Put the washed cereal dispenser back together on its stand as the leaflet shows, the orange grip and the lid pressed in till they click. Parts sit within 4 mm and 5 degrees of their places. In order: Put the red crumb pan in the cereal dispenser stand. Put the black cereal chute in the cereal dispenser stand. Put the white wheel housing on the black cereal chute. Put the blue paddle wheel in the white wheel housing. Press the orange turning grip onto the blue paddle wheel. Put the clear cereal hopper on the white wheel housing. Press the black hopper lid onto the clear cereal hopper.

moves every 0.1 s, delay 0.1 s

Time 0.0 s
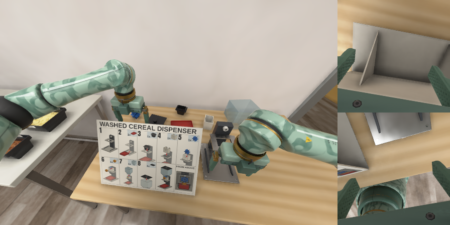C541 R553603291500600500599500487110e620556266 L462589335500600500599500486110e399545301

hold
R504497502 L497499503500503500500
R510492506 L492499509501508500500
R519485513 L485498518502516499500
R528479519 L477497526503525499500
R528479519 L472497529504531498500
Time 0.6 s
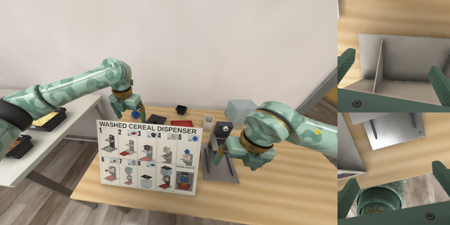C541 R559598295500600500599500487110e622553264 L457589341501600502595499469110e398547300

R521483514 L470498528504534498500
R512490508 L470499524504535498500
L469499521504535497500
L468499516504535496500e493514492
L467500512503536496500e494513492
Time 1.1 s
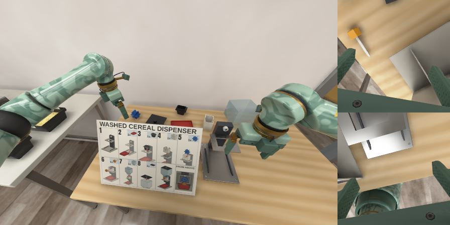C541 R567592301500600500599500487110e626547260 L441588355509599505557499418110e395553297

L468501506502535496500e493509492
L468501500502535496500e491506492
L467500494501535495500e489505489
L467500488500535495500
L469500482500535496500
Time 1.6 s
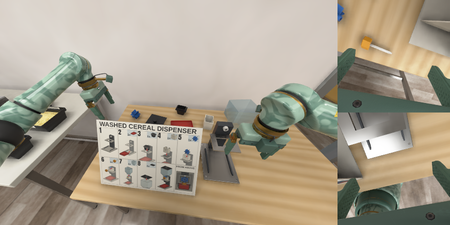C541 R567592301500600500599500487110e626548260 L423588355520598498494499400110e391557292

L471500477500535496500
L471499473499535496500e481488484
L471497471497535497500e480480483
L471494468497534497500e480478482
L472493466497533497500e481479480
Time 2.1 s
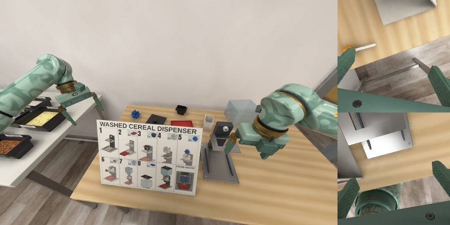C541 R567592301500600500599500486110e626547261 L407588342520596482434500425110e382553284

L477493470497527497500e485482482
L483495477497519499500e490486488
L490497487498510500500e494492492
L496498495
hold
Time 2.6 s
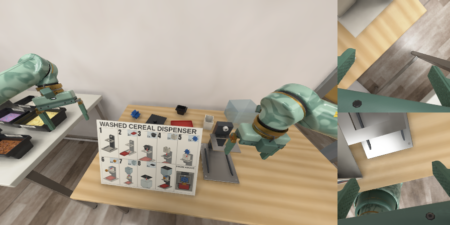C541 R566592301500600500599500487110e626547261 L398586330515595472411500454110e374545276

hold
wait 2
R500501500 L500501500
Re499499498 Le501497499
Re498496496 Le502494499
R500499499e498492495 L500499499e502492498
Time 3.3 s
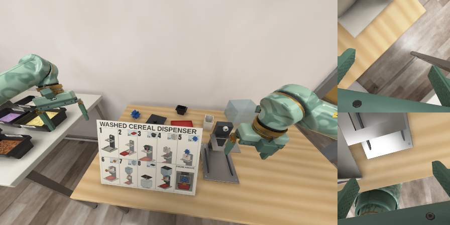C541 R567594301500600499599500487110e626548261 L398587330515595471411500454110e374545276

Re499493495 L500500498e502494499
R500499500 L500499499e501495499
L500499500
hold
hold
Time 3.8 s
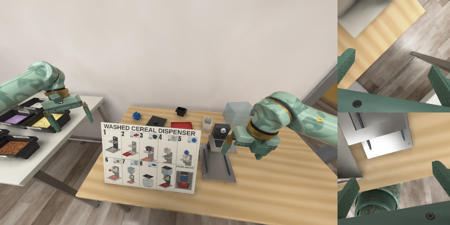C541 R567599304500600500599500487110e625551262 L399592333515595471411500454110e376548278

hold
hold
B500500498
B500501493
B501502485
B502502477
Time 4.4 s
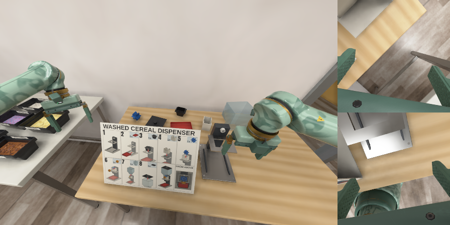C541 R567599304500600500599500487110e625551262 L398592333515595472411500454110e376548278

B503503468
B503504459
B504505452
B504505446
B505506439
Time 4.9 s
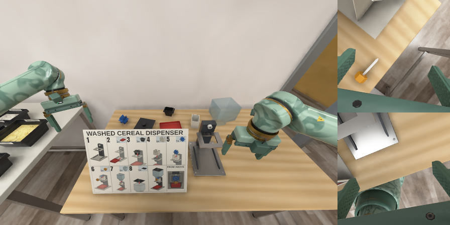C541 R567599304500600500599500487110e625551262 L399592333515595472411500454110e376548278

R501500499 B505506433
B505507429
B506507425
B507508420
B507508418
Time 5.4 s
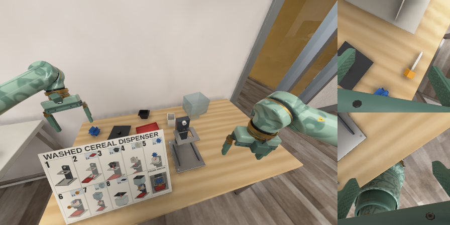C541 R567599304500600500599500487110e625551262 L399592333515595472411500454110e376548278

B506508418
B506508418
B507508418
B507507420
B506507422
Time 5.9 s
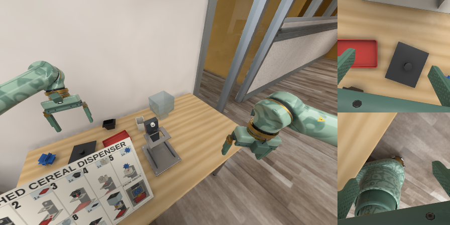C541 R567599304500600500599500487110e625551262 L398592333515595472411500454110e376548278

B506507425
B506507429
B505507433
B505506440
B504505445
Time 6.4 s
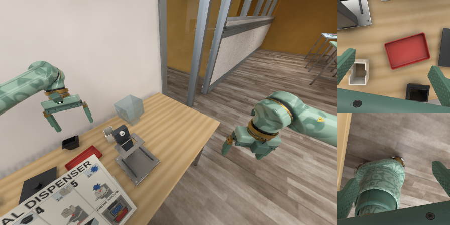C541 R567599304500600500599500487110e625551261 L398592333515595471411500454110e376548278

B503504452
B503504460
B503504468
B502503476
B501501485
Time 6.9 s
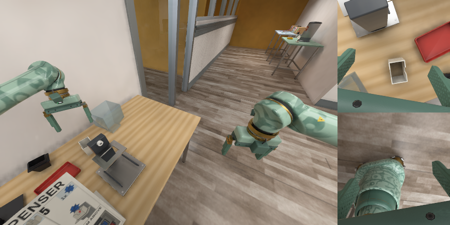C541 R567599304500600500599500487110e625551261 L398592333515595471411500454110e376548278

hold
hold
hold
L496505496500502500500
L492510491499505500500
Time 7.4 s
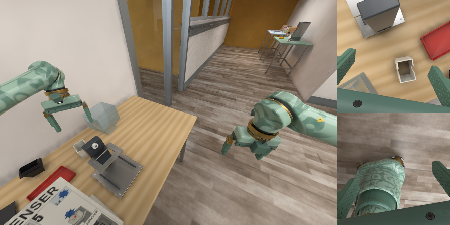C541 R567599304500600500599500487110e625551261 L399592333515595472411500454110e376548278

L486517484499510499500
L481522480499515499500
L479524478498517499500
L480524479498518499500
L481523480498518500500
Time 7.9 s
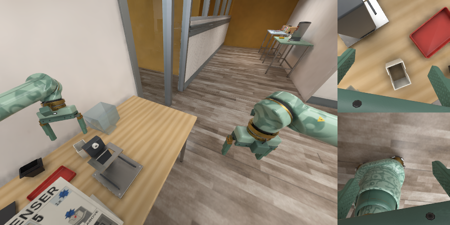C541 R567599304500600500599500487110e625551261 L391602325509594467404500473110e372551272

L481523481498517500500
L482524482497517500500
L483525483497518500500
L483527484498518500500
L484528485498517501500
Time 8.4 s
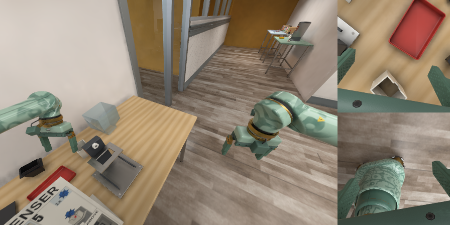C541 R567599304500600500599500487110e625551261 L381615315498592461400500506110e370553266

L485531486498517501500
L487532488499516500500
L491527492499511500500
L495518496500506501500
L498509499
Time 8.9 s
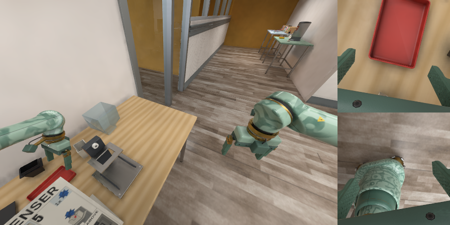C541 R567599304500600500599500487110e625551261 L374631308486591460406501534110e370557263

L500502500
L500500499500500500500
L500500499
L500501499
L500506498
L499513496
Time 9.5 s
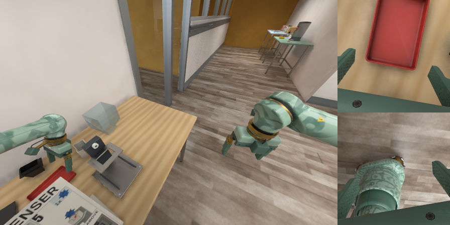C541 R567599304500600500599500487110e625551261 L373634308485591461407500536110e370558263

L498522494
L497526493
L497522494
L499514496
L499507497
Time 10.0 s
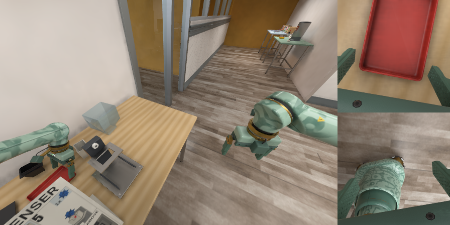C541 R567599304500600500599500487110e625551261 L372645305485591460407500536110e371562263

hold
L500500499
hold
L500500500500500500460
L500501500500500500460
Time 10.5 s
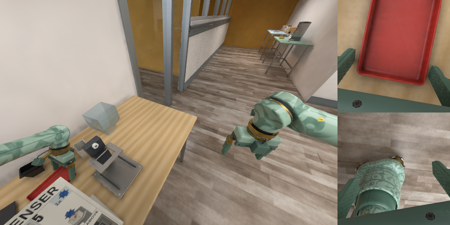C541 R567599304500600500599500487110e625551261 L372647304485591461407500536110e371563263

L500501499500500500460
L500500499500500500490
L500500499500500500490
L500500499500500500490
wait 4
L500496500
L500491500
L500480500
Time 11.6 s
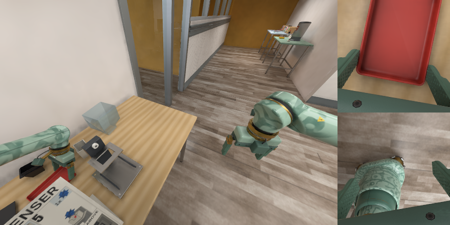C541 R567599304500600500599500487110e625551261 L372647304485591460407500536099e371563263

L500471500
L500465500
L500465500
L500473499
L500482499
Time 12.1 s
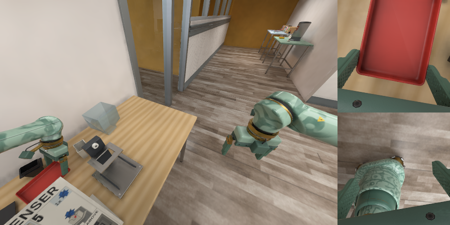C541 R567599304500600500599500487110e625551261 L372632304484591461407500537099e368554260

L500492499
hold
hold
hold
L500499500e500496502
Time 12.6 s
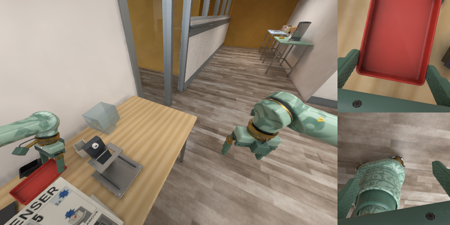C541 R567599304500600500599500487110e625551261 L372627304484591460407500536099e367552259

Le500493503
hold
L500499500e500494503
Le500492504
hold
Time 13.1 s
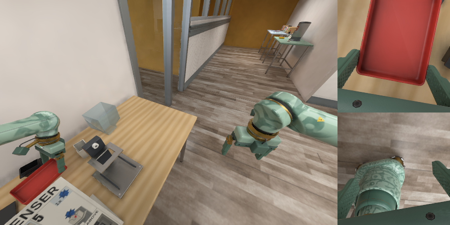C541 R567599304500600500599500487110e625551261 L372627304484591460407500536099e367550260

Le500495502
hold
Le500493502
hold
Le501495504
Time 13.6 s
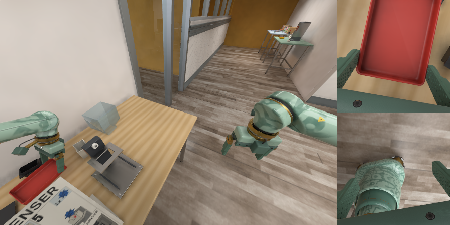C541 R567599304500600500599500487110e625551261 L372627304485591461407500536099e367547262

hold
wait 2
L500499500
hold
hold
Le500496502
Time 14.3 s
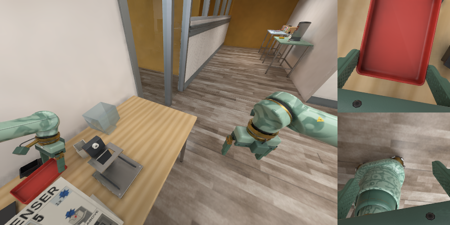C541 R567599304500600500599500487110e625551261 L372628304485591460407500536099e368546263

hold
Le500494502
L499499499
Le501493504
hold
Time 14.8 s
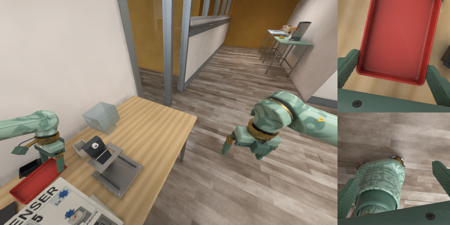C541 R567599304500600500599500487110e625551261 L372627304485591460407500536099e368543263

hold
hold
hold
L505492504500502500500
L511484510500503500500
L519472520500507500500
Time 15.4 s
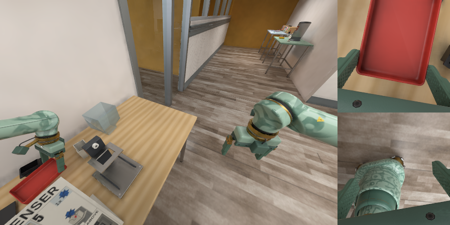C541 R567599304500600500599500487110e625551261 L373626305484591460407500537099e368542264

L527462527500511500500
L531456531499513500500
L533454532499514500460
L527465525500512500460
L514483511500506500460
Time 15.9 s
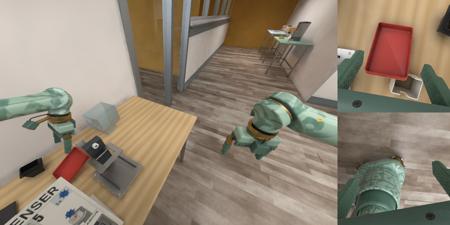C541 R567599304500600500599500487110e625551261 L386607319477591464416500555071e373536274

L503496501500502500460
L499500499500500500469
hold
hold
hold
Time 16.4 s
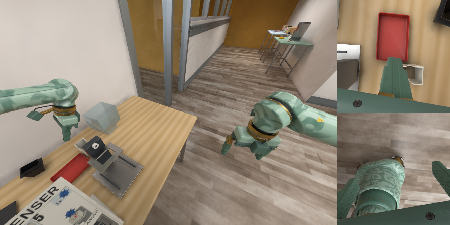C541 R567599304500600500599500487110e625551261 L389603322475591466420500559000e374535277

hold
hold
L499499499500500500540
L494499496500500500540
L487501492500500500540
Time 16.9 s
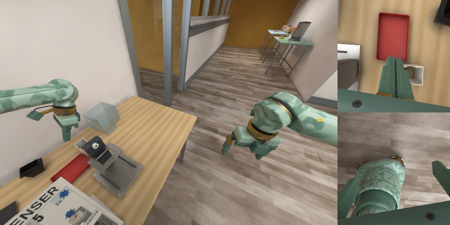C541 R567599304500600500599500487110e625551261 L389603322475591466420500559016e374535277

L477506487501498500540
L471513483501497499540
L472526482501496499529
L478537485501495499500
L491542492502495499500
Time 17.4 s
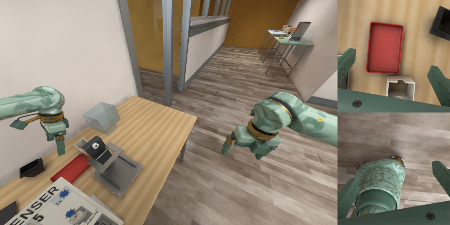C541 R567599304500600500599500487110e625551262 L378609315477591466417500556110e369539268

L505543499502495500500
L517540506502495500500
L523537511502495499500
L518528509502497499500
L510519504
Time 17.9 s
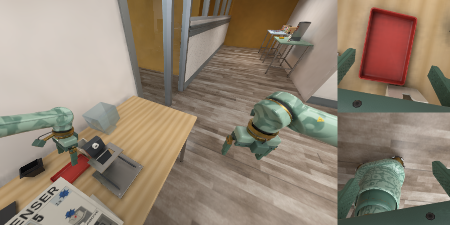C541 R567599304500600500599500487110e625551261 L381631315482592466412500547110e373544274

L504509501
hold
hold
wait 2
L500499500
hold
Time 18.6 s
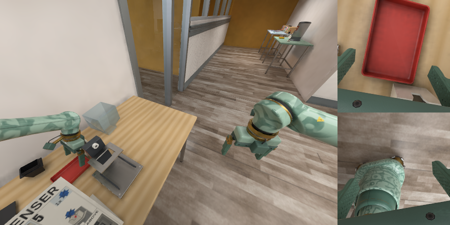C541 R567599304500600500599500487110e625551261 L383636316483593467412500547110e375546277

hold
L500507499
L500515499
L500522499
L500524499
L500517499
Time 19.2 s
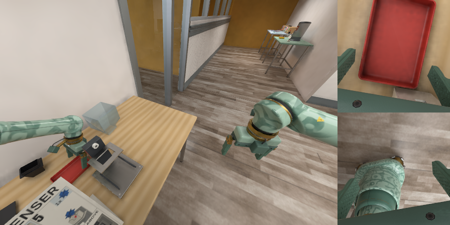C541 R567599304500600500599500487110e625551261 L383644316483593466411500547110e376548279

L500508500501500500500
L500502500
L500501500
hold
hold
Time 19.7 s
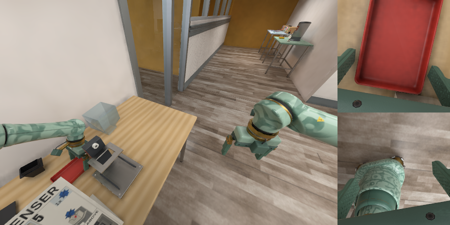C541 R567599304500600500599500487110e625551261 L383647316483593467411500547110e377551280

L500499500500500500460
L500499500500500500460
L500500500500500500460
L500500499500500500490
L500500499500500500490
L500500499500500500490
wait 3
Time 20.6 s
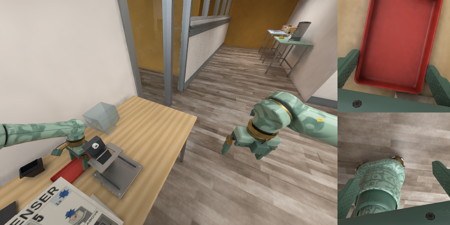C541 R567599304500600500599500487110e625551261 L383647316483593467411500547099e378551280

hold
L499493498
L497485496
L494471493
L493460491
L495459494
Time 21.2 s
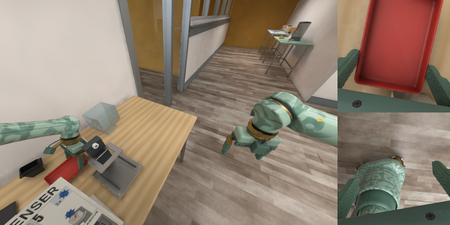C541 R567599304500600500599500487110e625551261 L382638314482593468412500547099e374548276

L498463500499499500500
L504462512
L511458522499501500500
L516455528499505500500e510484518
L519456529499508500500
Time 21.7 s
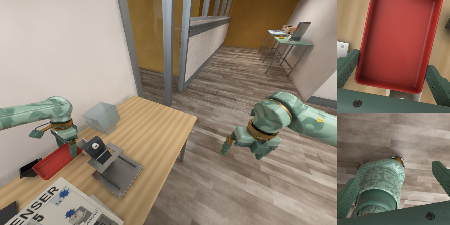C541 R567599304500600500599500487110e625551261 L384617320482593468412500548099e372542272

L523457529500511500500
L527459527500513500500
L533462522500513500500
L539466516500513501500
L546474507500514501500
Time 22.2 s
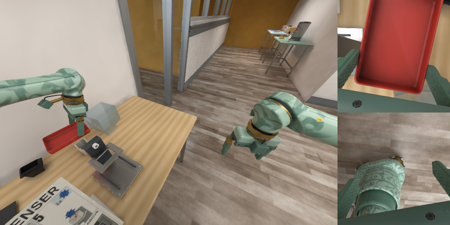C541 R567599304500600500599500487110e625551261 L398595334476593472425500566099e379533284

L551483499500515500500
L553491495499515500500e520486517
L553496493499515499500
L555500494500516499500
L555502497500516499500
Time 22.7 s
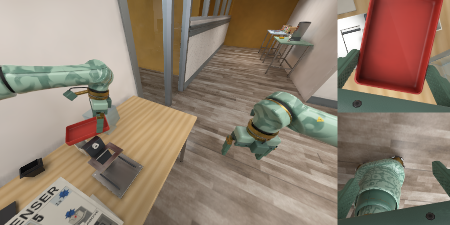C541 R567599304500600500599500487110e625551261 L426589333468593480446500584099e390526294

L555503499500516500500
L555503500500516500500
L555504499500516500500
L554505496500517499500
L553506488500517499500
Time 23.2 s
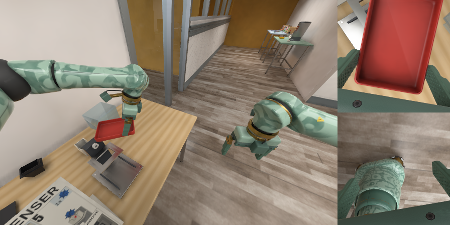C541 R567599304500600500599500487110e625551261 L455591332463592490474500597099e409525306

L550507480500516499500
L545508471500516499500
L539509463500516500500
L531510458500516500500
L525513454500516500500
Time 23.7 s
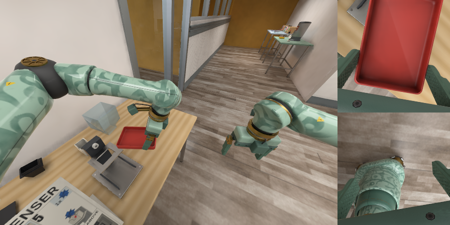C541 R567599304500600500599500487110e625551261 L480595318462593502505499600099e429527312

L518517451499515500500
L509521453499514500500
L497529459499513500500
L485535467500513500500
L474539479500512500500
